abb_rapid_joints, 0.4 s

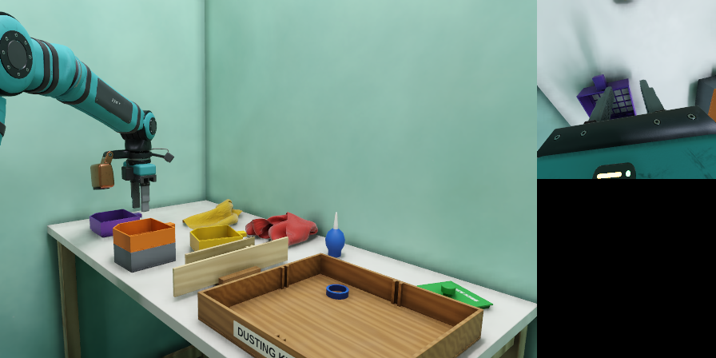R joints -11 18 91 0 71 -139, 809 148 74, 0 0 -100, -49 -87 0, 46. Camera -211 -584 367, 93 32 -17, 33 -94 2
MoveAbsJ [-11.2,17.8,90.6,-0.2,71.4,-139.2], vmax, fine, tool0;
g_MoveTo 46.2;

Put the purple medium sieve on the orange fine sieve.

MoveAbsJ [-13.3,21.7,85.5,-0.2,72.6,-137.0], vmax, fine, tool0;
